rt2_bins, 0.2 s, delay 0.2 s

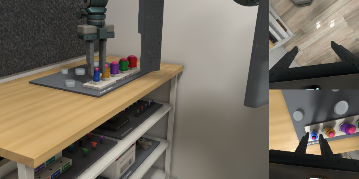R 391 -616 69, 0 0 -100, -100 -8 0, 38. L 716 115 266, 0 0 -100, 0 100 0, 128. Base. Camera 951 310 341, -60 -74 -30, -79 62 3

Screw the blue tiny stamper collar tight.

0 128 128 128 128 127 165 212 128 128 128 128 128 128 0 128 128 128
